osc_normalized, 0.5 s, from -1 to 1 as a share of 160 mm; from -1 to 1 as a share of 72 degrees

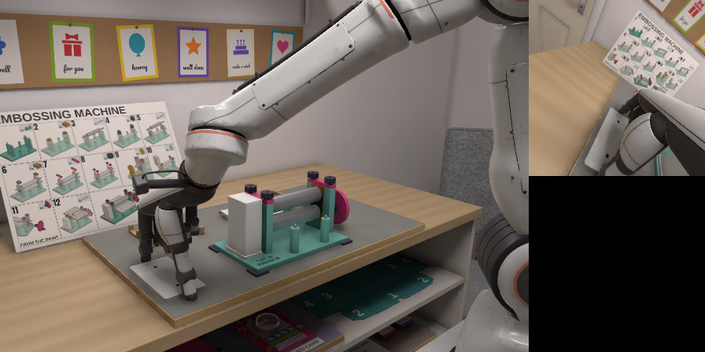R 527 291 33, 1 0 -100, 100 -1 1, 98, tips 21 -15 175, 21 146 177, 8 61 106, -14 57 94, -30 56 84. Base. Camera -160 634 415, 75 -61 -27, -63 -78 2

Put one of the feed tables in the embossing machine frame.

[-0.001, 0.000, -0.015, 0.000, 0.000, 0.000, -0.17, -0.001, 0.032, 0.006, 0.000, -0.047, 0.007, 0.003, -0.006, -0.029, 0.001, -0.001, -0.025, 0.004, -0.004, -0.023, 0.000, 0.000, 0.000]
